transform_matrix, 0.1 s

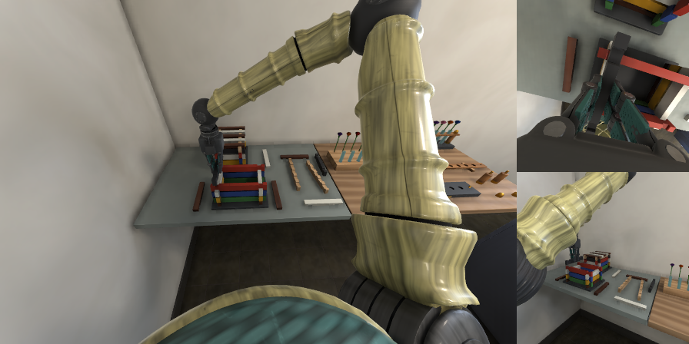R 702 -128 167, 0 0 -100, -40 -92 0, 15. Base. Head -26 41. Camera 126 -38 622, 68 -33 -66, -44 -90 0
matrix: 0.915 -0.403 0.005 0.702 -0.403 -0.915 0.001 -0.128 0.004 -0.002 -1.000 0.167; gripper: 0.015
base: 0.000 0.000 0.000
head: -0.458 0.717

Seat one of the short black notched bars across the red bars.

matrix: 0.915 -0.403 0.001 0.699 -0.403 -0.915 0.002 -0.128 0.000 -0.002 -1.000 0.158; gripper: 0.009
